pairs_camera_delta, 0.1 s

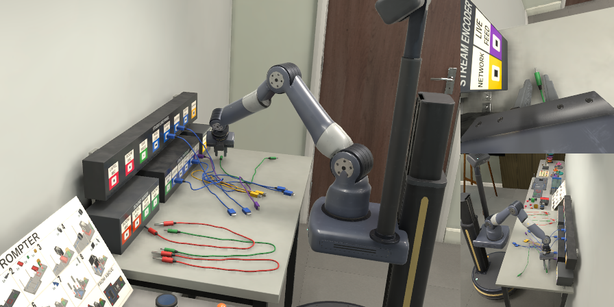R -39 -2 2139, 1 58 82, 100 5 -4, 25. Base. Camera 758, 3 -94 -34

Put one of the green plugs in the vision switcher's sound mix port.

position x=+0 y=+9 z=+8 rotation rx=+0.0 ry=+0.4 rz=+0.2 | base forward=+0 left=+0 turn_left=+0.0
